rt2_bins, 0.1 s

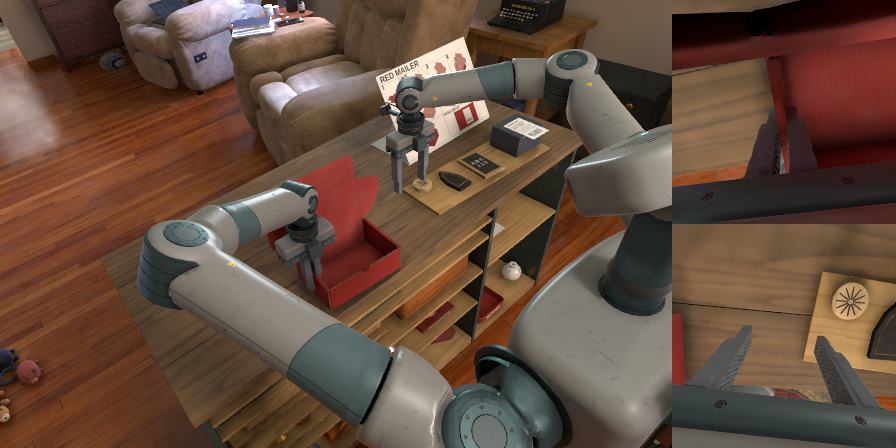R 694 -240 109, 0 0 -100, 0 -100 0, 78. L 612 147 47, 0 0 -100, 0 -100 0, 9. Base. Camera -42 445 863, 65 -38 -66, -58 -81 -10

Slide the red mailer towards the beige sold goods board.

0 128 128 128 128 128 128 99 128 127 128 128 128 128 255 133 107 130
